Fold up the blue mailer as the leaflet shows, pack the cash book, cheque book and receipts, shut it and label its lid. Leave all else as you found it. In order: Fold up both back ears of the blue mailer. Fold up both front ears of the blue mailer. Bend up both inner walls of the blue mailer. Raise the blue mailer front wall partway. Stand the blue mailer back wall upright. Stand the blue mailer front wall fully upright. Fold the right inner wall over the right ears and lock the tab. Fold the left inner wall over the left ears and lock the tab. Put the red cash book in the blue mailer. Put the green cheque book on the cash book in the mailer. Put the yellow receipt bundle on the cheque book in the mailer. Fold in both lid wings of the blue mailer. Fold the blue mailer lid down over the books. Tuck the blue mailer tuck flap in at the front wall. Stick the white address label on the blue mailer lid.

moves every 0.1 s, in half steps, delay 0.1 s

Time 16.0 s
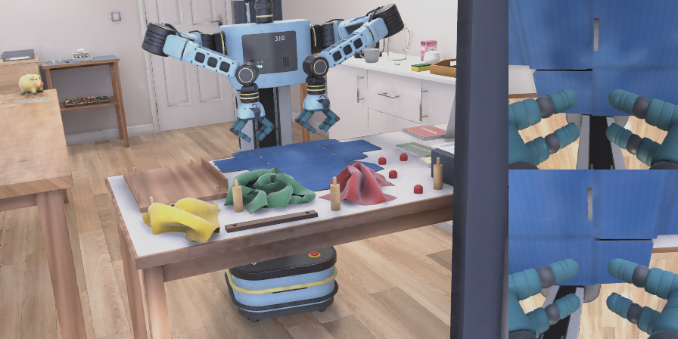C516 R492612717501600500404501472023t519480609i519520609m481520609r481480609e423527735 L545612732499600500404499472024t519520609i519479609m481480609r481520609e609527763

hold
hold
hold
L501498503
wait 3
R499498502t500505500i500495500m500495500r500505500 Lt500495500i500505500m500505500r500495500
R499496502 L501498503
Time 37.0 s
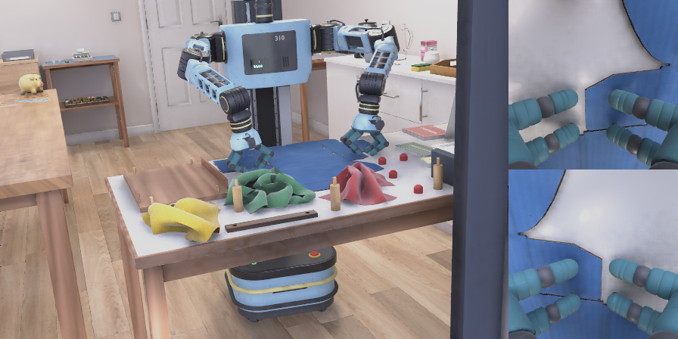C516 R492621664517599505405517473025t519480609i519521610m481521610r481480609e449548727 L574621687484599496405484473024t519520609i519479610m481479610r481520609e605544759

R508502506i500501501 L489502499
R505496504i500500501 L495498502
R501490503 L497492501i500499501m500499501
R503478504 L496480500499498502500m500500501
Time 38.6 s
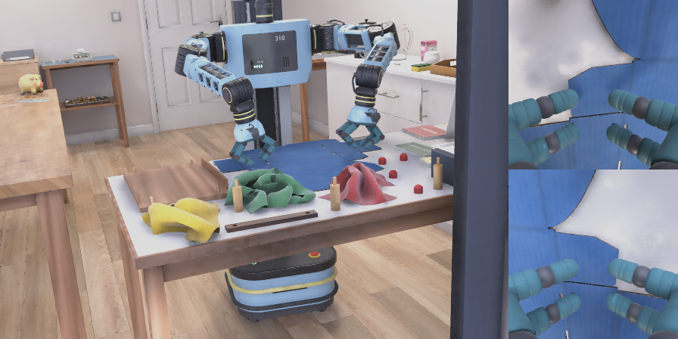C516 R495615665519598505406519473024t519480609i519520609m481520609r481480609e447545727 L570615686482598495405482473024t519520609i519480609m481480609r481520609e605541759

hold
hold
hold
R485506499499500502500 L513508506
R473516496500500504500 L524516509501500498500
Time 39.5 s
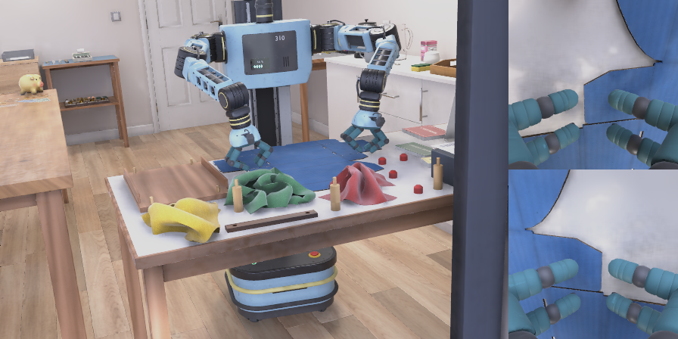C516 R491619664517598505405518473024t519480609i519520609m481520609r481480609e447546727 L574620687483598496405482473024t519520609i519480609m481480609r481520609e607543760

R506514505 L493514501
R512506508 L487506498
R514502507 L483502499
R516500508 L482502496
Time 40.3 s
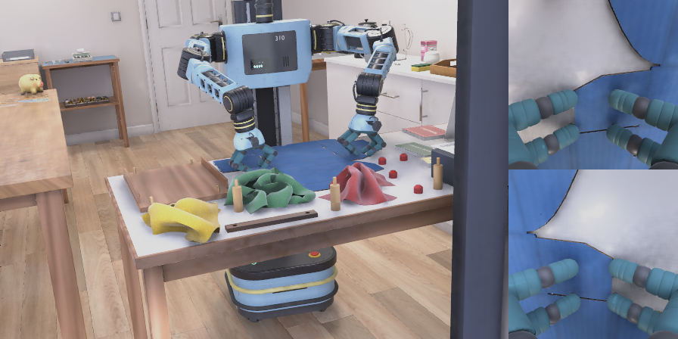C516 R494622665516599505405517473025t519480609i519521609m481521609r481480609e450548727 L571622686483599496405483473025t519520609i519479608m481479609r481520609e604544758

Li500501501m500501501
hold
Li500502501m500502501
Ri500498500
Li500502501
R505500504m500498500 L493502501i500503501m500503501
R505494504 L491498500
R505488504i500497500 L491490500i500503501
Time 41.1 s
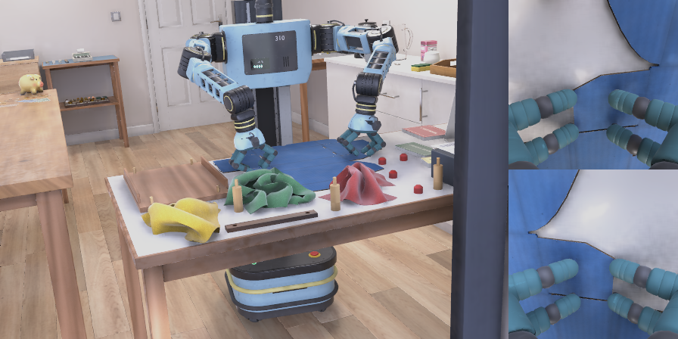C516 R494621665516599505405517473025t519480609i519521609m481521609r481480609e450547727 L571621686484599496405483473025t519520609i519479609m481479609r481520609e604544758

R507478503499500497500 L489480499499500502500m500503500
R509464504500500496500m500497499 L489468499498500504500
R510462507i500495498m500496498 L489464499m500504498
L490472502i500505497m500505497
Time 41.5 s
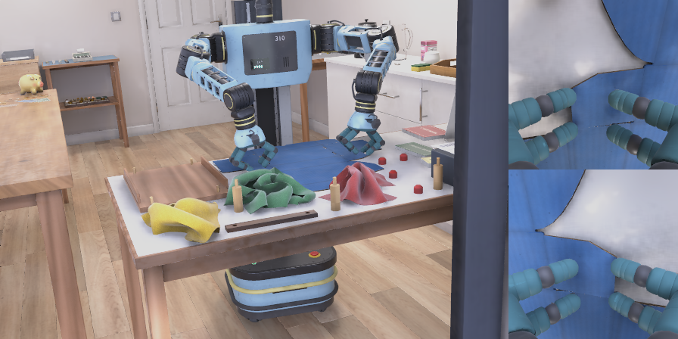C516 R495619665517598505405518473026t519480609i519522611m481522611r481480609e448546727 L571619686483598496405483473026t519520609i519478612m481478612r481520609e605543758

Rm500495497 Lm500506497
Ri500494497m500495497 L493494501i500506496m500506496
Rm500494497
Ri500494497
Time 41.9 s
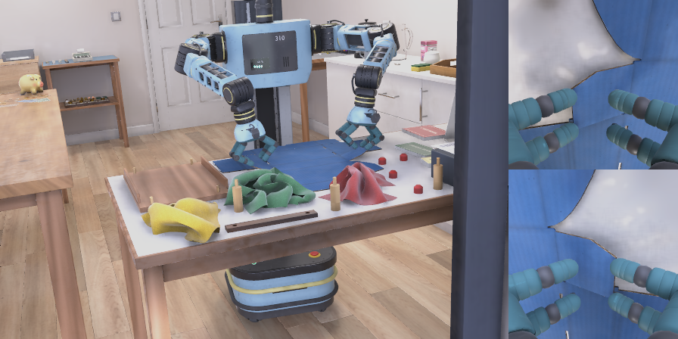C516 R495616665518598505406518473025t519480609i519522610m481522610r481480609e448544727 L570616686483598495406482473025t519520609i519479610m481479610r481520609e605542759

Lm500505497
Ri500494498 Lm500505497
Rm500495498
R510492507502500496500 L487492498498500504500
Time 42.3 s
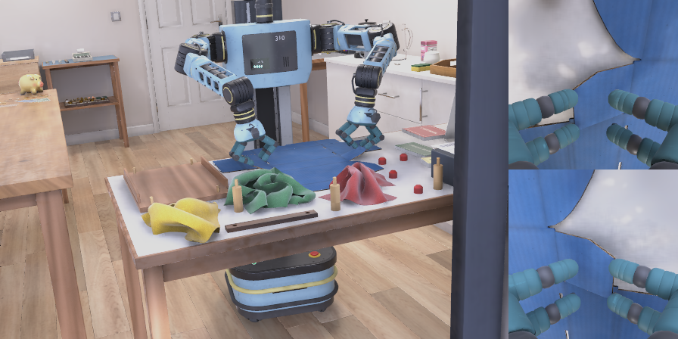C516 R495615665518598505406518473024t519480609i519521609m481521609r481480609e448544727 L570616686483598495406482473024t519520609i519480609m481480609r481520609e605542759

R520474509501500494500m500495498 L478474496499500506500
R533458514502500490500 L466458493498500510500i500505498
R545452517504500487500 L454452489496500513500
R555458520507500481500 L444456487494502517500
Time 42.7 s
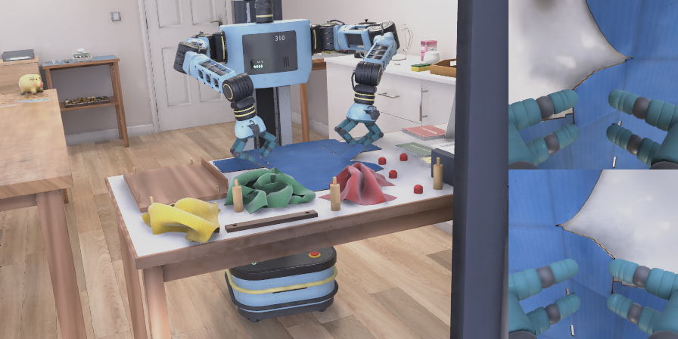C516 R497612665520598505406521473024t519480609i519520609m481520609r481480609e447542727 L569612685480598494406480472024t519520609i519480609m481479609r481520609e605541759

R559468521508498479500 L436466485494502522500m500505499
R561480520508498475500m500498501 L433480483494502526500
R561496520509500471500i500500502m500501503 L433496483493500530500i500500502m500500502
R561510520510500465500i500502503 L437512483491500533500i500497504m500497504
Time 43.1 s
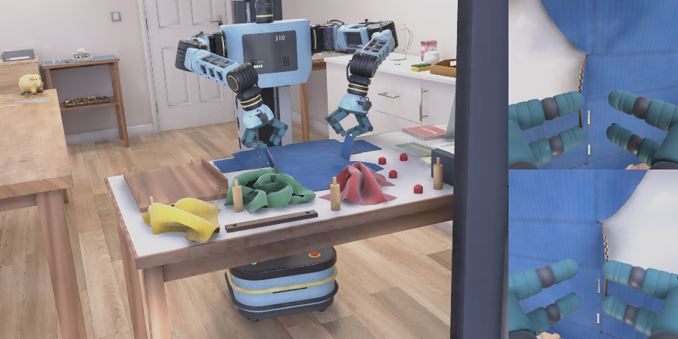C516 R506605668530595508409531474018t519480609i519515606m481515606r481480609e448541727 L560605683470595491409469474018t519520609i519486605m481486605r481520609e604540758

R557526520511500463500i500504504m500505504 L441528485490500535500i500495505m500495505
R551540518511500463500i500506505m500507505 L449542487490500535500i500492506m500493506
R544544514510500465500i500506503m500505502 L459554489491500533500i500490507m500490507e495552502
R532544511507500470500i500505502 L468546493490498531500
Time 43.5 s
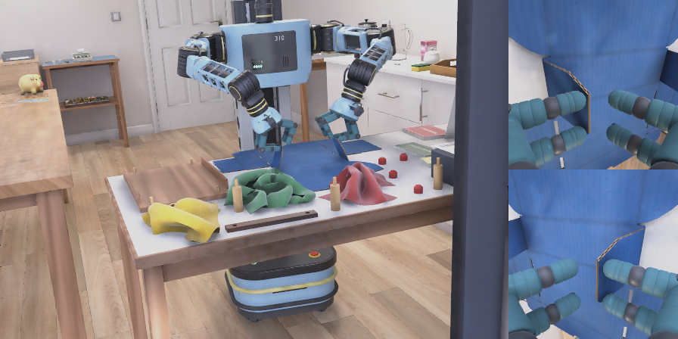C516 R516608671547587514416549476021t519480609i519517609m481517609r481480609e449547727 L549608680453588487416452476020t519520609i519484607m481484608r481520609e603546757

R519544511506500474500 L479542499492500527500i500497501
R508538506505500480500i500503501 L490536502492500521500m500499500
R503526504 L497526501
R495496502499500502500 L505498504501498498500m500500499
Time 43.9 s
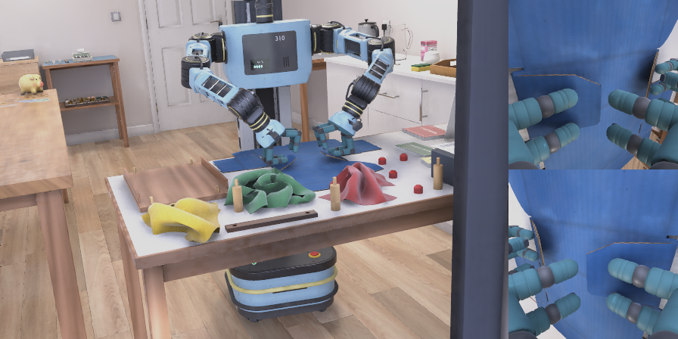C516 R520615672560578517425563478024t519480609i519520610m481520609r481480609e451555728 L545615679440579483424438478024t519520609i519479610m481479610r481520609e603553758

R482452500494502522500 L515452510506500478500i500500499
R465416503489502537500 L525416521511500463500
R448402517487500547500 L532402540513500455500
R432420541486500544500i500499499e431406505 L536420568513500455500
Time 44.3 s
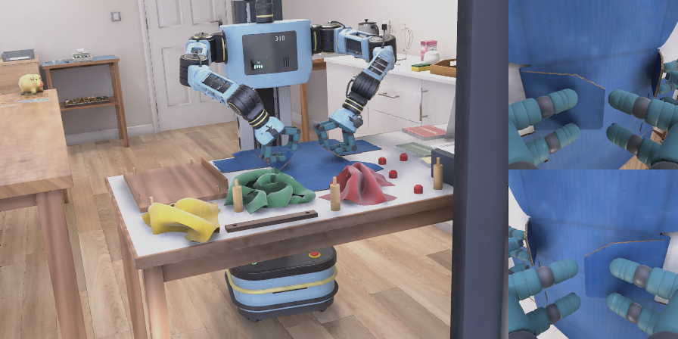C516 R518610672554583515420556477025t519480609i519522610m481520609r481480609e448550728 L547611680446583485420444477024t519520609i519479609m481479609r481520609e604549758

R413460571489500537500i500498499e400422519 L534458605511500463500i500501500
R400498598493500528500 L534494634509500471500
R393520613496500522500 L531516652509500477500
R390528618497500521500 L529526658508500479500e566474571
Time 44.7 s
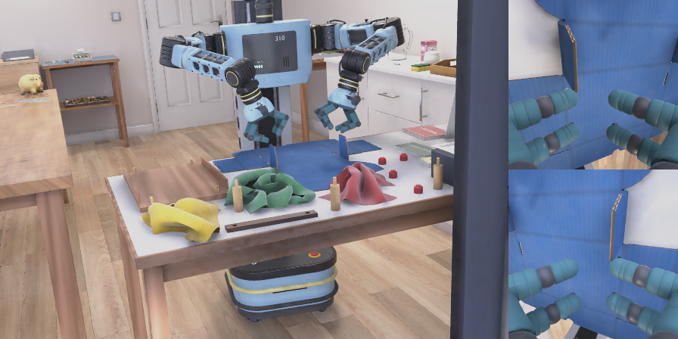C516 R505602680535593509410536474024t519480609i519521610m481520609r481480609e433536730 L553602694466593490410464474024t519520609i519480609m481479609r481520609e612536764

R391530621498498519500 L527528661507500481500
R391530621498498519500 L527530661507500481500
R391532621498498519500 L527530661509502482500
R408526605497500516500 L522526639508502484500
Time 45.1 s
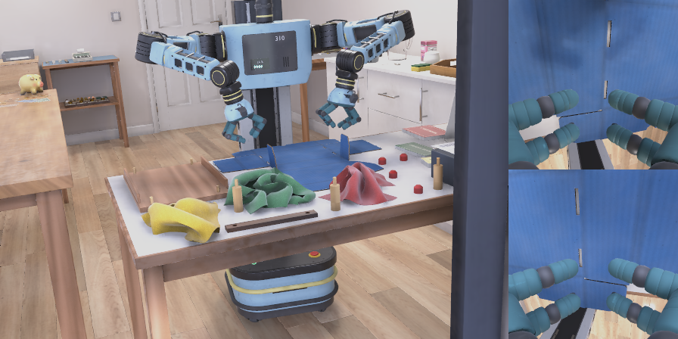C516 R487606699524597506407525473024t519480609i519520609m481520609r481480609e413533739 L558607719476597492407475473023t519520609i519480609m481479609r481520609e623533777

R440518569498500513500e454500540 L514516591
R472508535 L507508545505500494500
R490504513
hold
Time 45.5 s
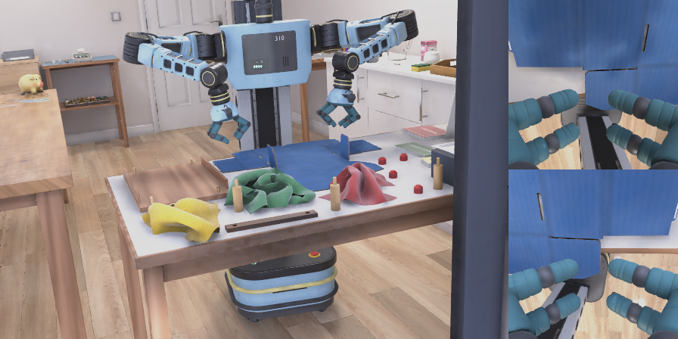C516 R476610712518598504405518473024t519480609i519520609m481520609r481480609e403533748 L561610736483598494405482473023t519520609i519480609m481479609r481520609e628534785

hold
hold
hold
hold
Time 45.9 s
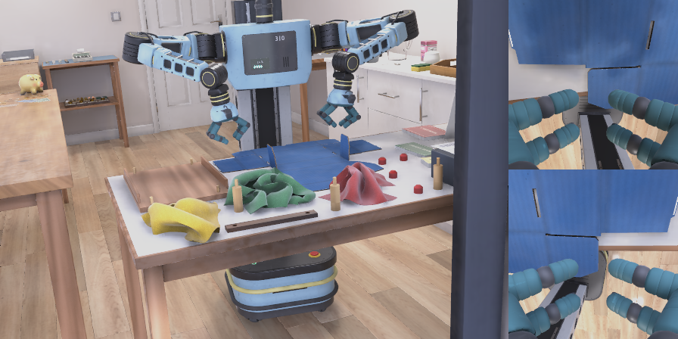C516 R475610713517599504405517473024t519480609i519520609m481520609r481480609e403533748 L562610737484599496405483473023t519520609i519480609m481479609r481520609e628534785

L501498503
hold
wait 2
R504536502 L496536500e491506482
R509568504 L491568500
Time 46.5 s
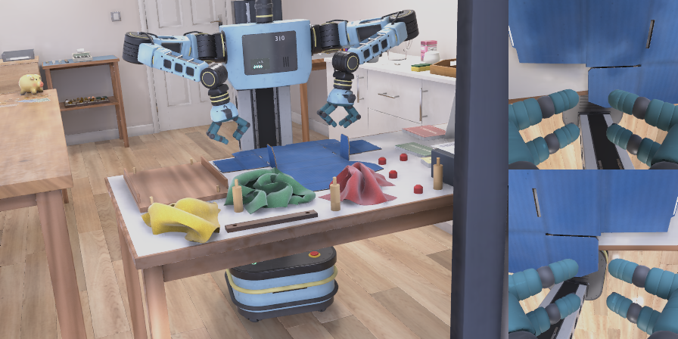C516 R475610713517599505405517473024t519480609i519520609m481520609r481480609e403533748 L562610737484599496405483473023t519520609i519480609m481479609r481520609e628534785

R511574505 L489574499
R511556505 L489556499
R513528506 L487530500
R515512510 L483512499
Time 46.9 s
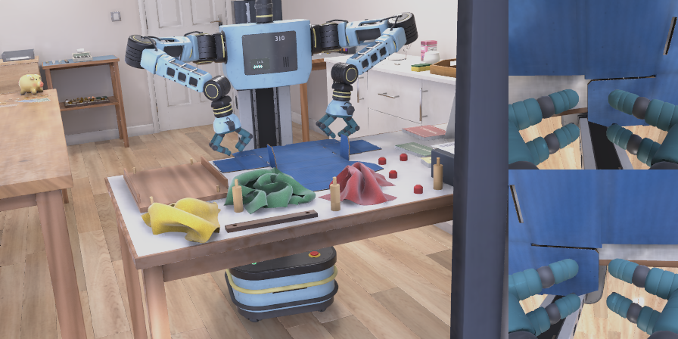C516 R476619713516599505405517473024t519480609i519520609m481520609r481480609e406536745 L560619737484599496405483473023t519520609i519480609m481479609r481520609e626536781

R518502509 L481504498
R519502507 L480500495
R515500505 L485500495
L490498498i500499501
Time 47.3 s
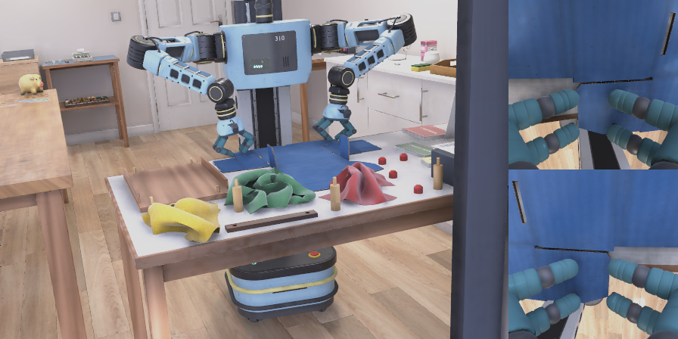C516 R479622714516599504405517473023t519480609i519520609m481520609r481480609e408537743 L557622736484599496405483473023t519520609i519481609m481479609r481520609e624537778

R507494503 L492494498m500501499
R507488503501500498500m500498499 L494488499m500502499
R507474503502500496500 L494476499499502502500i500502500m500503499
R511460505i500497499m500497499 L489460499497502505500i500503499
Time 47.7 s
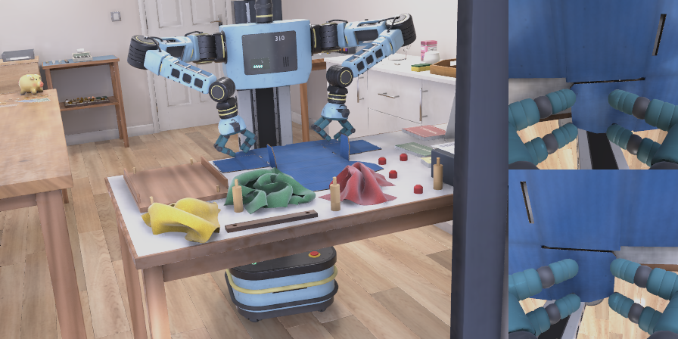C516 R480621714516599504405517473026t519480609i519522609m481522610r481480609e408537743 L556621736484599496405483472026t519520609i519478610m481478610r481520609e624537777

R518448509502500492500m500496498 L479448497497500507500i500504499m500505499
R528440511502500490500i500495498m500495498 L469440494498500510500i500505498m500506498
R540442514504500487500m500494497e502480501 L460442492496500513500i500506498
R550448517506498483500i500493498m500493497 L451448488496500518500i500507497m500508497e493484492
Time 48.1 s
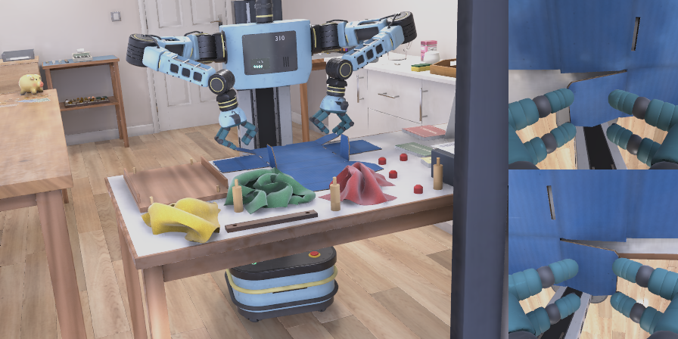C516 R482614715520598505406520474028t519480609i519524610m481524610r481480609e406535744 L555614735481598495406480473028t519520609i519476611m481476611r481520609e625535779

R558460519507498481500i500493498m500492497 L442460486494500522500i500508497m500508497
R562472519507498477500i500494499 L437472483493500523500m500507498
R562490519509500471500m500496500 L435490482493500528500m500504500
R562504519511500468500i500500502m500499502 L437504483492500531500i500500502m500501502
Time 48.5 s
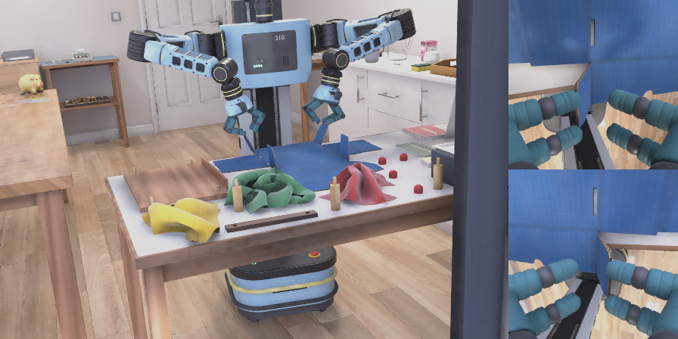C516 R491605717529596508408530473020t519480609i519517606m481517606r481480609e408532743 L546605733472596492408470474020t519520609i519484606m481484606r481520609e624532777

R559520519510500465500i500502503m500502503 L441520485490500535500i500498504m500498503
R556534518511500463500i500505505m500504505 L445534485489500537500i500495505m500496504
R546546515510500465500i500507506m500507506 L454548489490500535500i500492506m500493505
R537550511509500467500i500507505m500506504 L463550489491500533500i500492505m500493504
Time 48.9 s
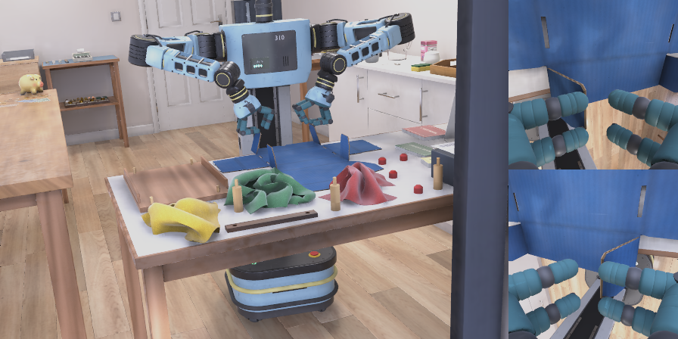C516 R501607720545588513415547475017t519480609i519514606m481514606r481480609e409536742 L536607730455589487415454476017t519520609i519486606m481486606r481520609e623537776

R523546509507502470500i500506503m500504501 L475546497491500529500i500494503m500496501
R512542508507502477500 L487542500493498523500
R505532504i500504501 L495532502495498515500i500497501
R501516503 L499516502
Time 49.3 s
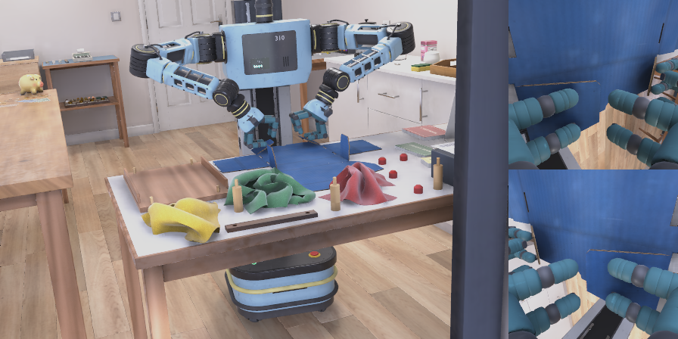C516 R506614722559579517424562478024t519480609i519520610m481520610r481480609e408544742 L531614728441579484424439478024t519520609i519480610m481480609r481520609e623544776

R499490502497500507500 L502490501501500494500
R496466500494500522500 L505468503506500478500e490462480
R482456496489500537500i500501500e514466489 L519456507511500463500e480442473
R466460493486500549500e528432482 L532458511515500450500i500499500
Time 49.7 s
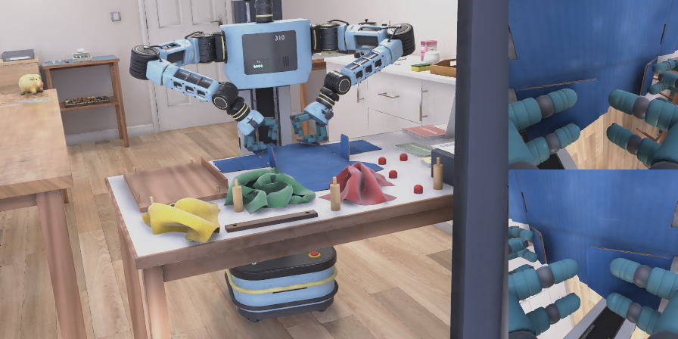C516 R506614722558580517423560478026t519480609i519522610m481520609r481480609e408544742 L531614728442580484423440478025t519520609i519478610m481480609r481520609e623544776

R454472489482500560500i500499499 L544472514518500440500i500500499
R447484486479500567500 L551484518518500433500
R445498485480500570500i500498499 L554500517520502430500i500502499
R450510485479500567500 L550510515519500432500i500502499
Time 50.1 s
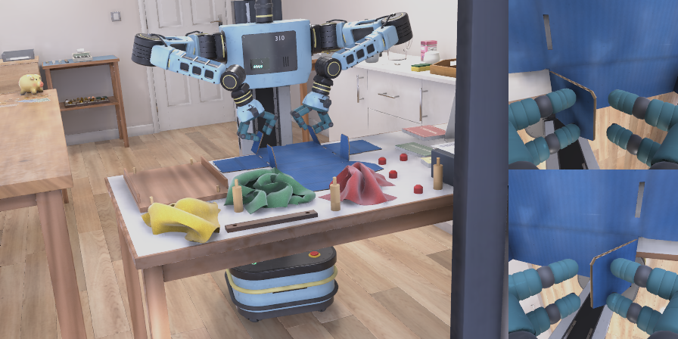C516 R499610720532594509409533474026t519480609i519522610m481520609r481480609e413533739 L538610730469595491409468474026t519520609i519478610m481480609r481520609e618534771

R464510487485500550500 L536510513515500450500
hold
R492500498496500513500
hold
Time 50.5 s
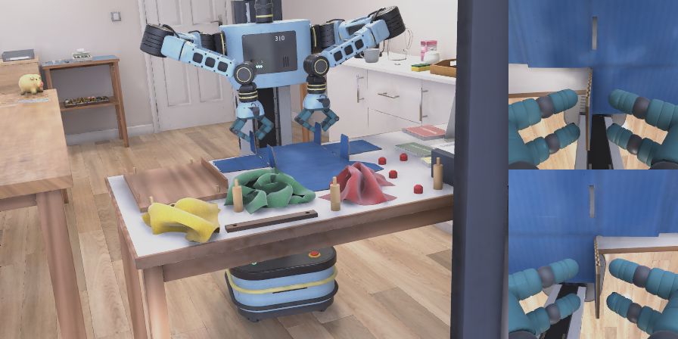C516 R492611718504600501404504472024t519480609i519521609m481520609r481480609e422527735 L544611732497600499404497472024t519520609i519479609m481480609r481520609e610529764

hold
R499500502
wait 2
R502500501
hold
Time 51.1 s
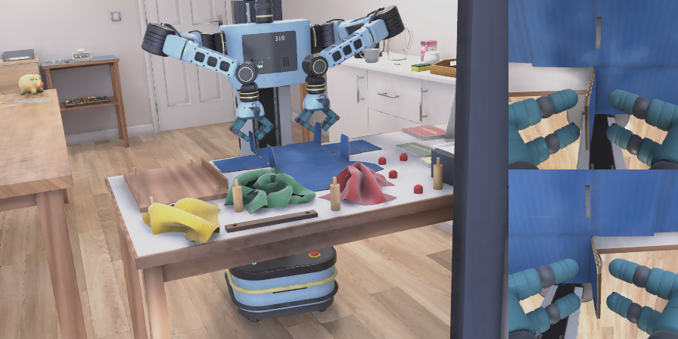C516 R491611718500600500404500472024t519480609i519521609m481520609r481480609e423527735 L545611733500600500404500472024t519520609i519480609m481480609r481520609e610529763

hold
hold
R499500502
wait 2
Rt500505500i500495500m500495500r500505500 Lt500495500i500505500m500505500r500495500
R499498502 L500498500
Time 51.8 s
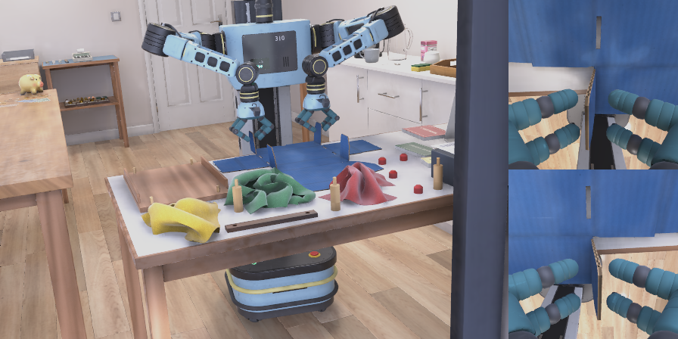C516 R492611717500600500404500472024t519480609i519520609m481520609r481480609e423527735 L545611733500600500404500472024t519520609i519480609m481480609r481520609e610529763

Rt500505500i500495500m500495500r500505500 Lt500495500i500505500m500505500r500495500
Rt500505500i500495500m500495500r500505500 Lt500495500i500505500m500505500r500495500
Rt500505500i500495500m500495500r500505500 Lt500495500i500505500m500505500r500495500
R502498501t500505500i500495500m500495500r500505500 L501498503t500495500i500505500m500505500r500495500
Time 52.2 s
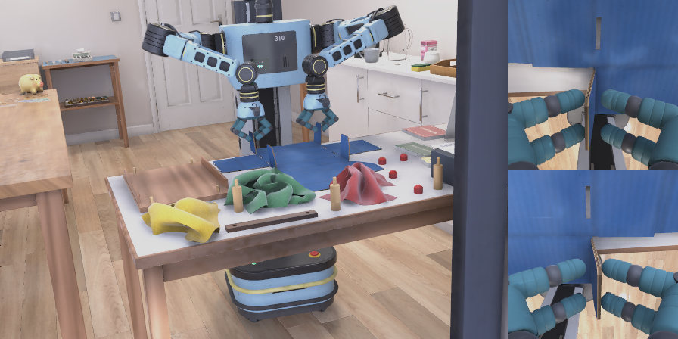C516 R492611717500600500404500472011t519487609i519514609m481514609r481486609e423527735 L545611732500600500404500472011t519513609i519486609m481486609r481514609e610529763

R505498504500502500500t500505500i500495500m500495500r500505500 L505498503500502500500t500495500i500505500m500505500r500495500
R510498507500504500500t500505500i500495500m500495500r500505500 L513498502500504500500t500495500i500505500m500505500r500495500
R519498511500508500500t500505500i500495500m500495500r500505500 L523498498500508500500t500495500i500505500m500505500r500495500
R528500516500510500500t500501499i500499499m500499499r500501500 L532500498500510500500t500501500i500500499m500500499r500495500
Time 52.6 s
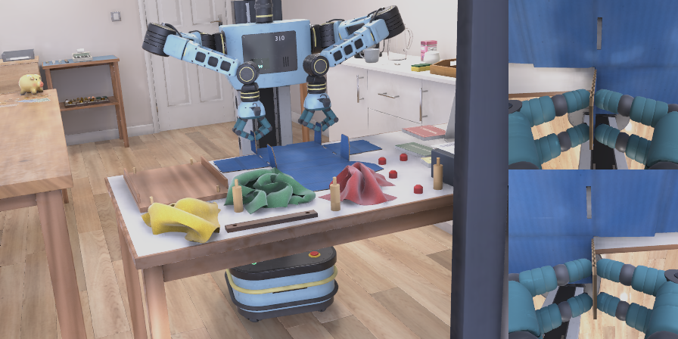C516 R492611718500600500404500474000t519493610i519509610m481509610r481492609e423527735 L546611732500600501404500474000t519507609i519491609m481491610r481508609e610529764

R533500520500512500500t500503497i500496496m500495496r500503497 L537500496500512500500t500498498i500503497m500503497r500498498
R534500521500512500500t500505494i500492492m500491492r500507493 L539500497500512500500t500496496i500507494m500507494r500495495
R529500518500512500500t500507494i500489492m500489491r500509492 L532500498498510499500t500493495i500511492m500511492r500492493
R520498514i500490493 L525498499498508499500t500493495i500511492m500511492r500491493
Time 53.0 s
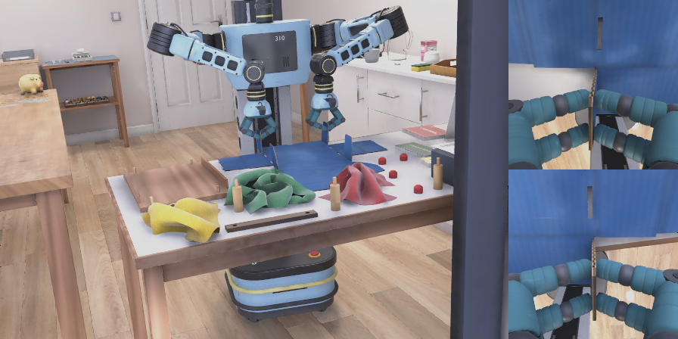C516 R497611720500600500402500479000t519493609i519508608m481508609r481493608e428527733 L551611732500600501402500479000t519507609i519492609m481492609r481507608e614529767

R512498508i500491494
Rm500491493 Lr500492494
hold
hold
Rt500504497i500493495m500493495r500506496 Lt500495497i500507495m500507495r500494496
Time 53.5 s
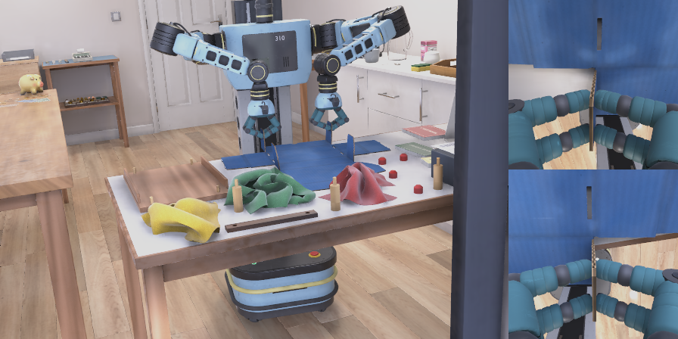C516 R500611722500600500402500482000t519493608i519508608m481508609r481493608e430527732 L555611731500600500401500483000t519507609i519492609m481493609r481507608e616529769

R499498502t500502499i500498499m500498499r500502499 L499498502t500498499i500503499m500503499r500498499
Rt500499500i500501500m500501500r500499500 Lt500501500i500499500m500499500r500501500
R497494501t500497500i500503500m500503500r500497500 L502494501t500503500i500497500m500497500r500503500
R491468496499502497500t500495499i500505499m500505499r500495499 L510468498t500505499i500495499m500495499r500505499
R478442485500502496500t500487500i500513500m500513500r500487500e466476519 L526444492501500503500t500513499i500487499m500487499r500513500e518476526
R447452462500500491500i500510500m500510500r500489501e437488530 L563454484498500508500t500511500i500490500m500489500
R416482440502500487500t500493500e416512537 L600482472498500513500m500493501r500508501
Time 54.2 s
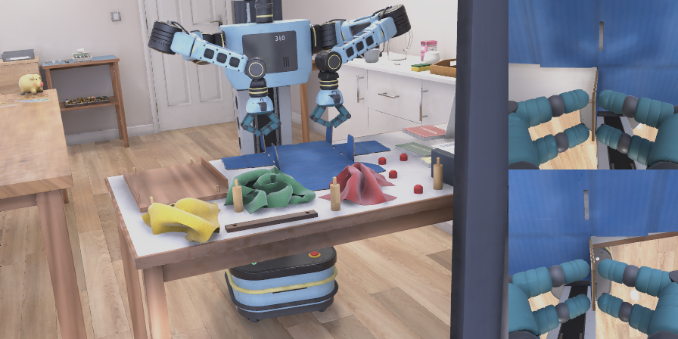C516 R499609721501600500401501483006t519489608i519512608m481512609r481489608e427525733 L556608731500600500401500483006t519511608i519489609m481489609r481511608e617528771

R393512422503500484500t500498500i500502500m500502500r500497501e406530544 L626510463497500516500t500502501
R384526414503500484500 L639526460497500516500
R378530411503500484500 L643530460496500518500
R385530416501500483500 L637530463497500516500
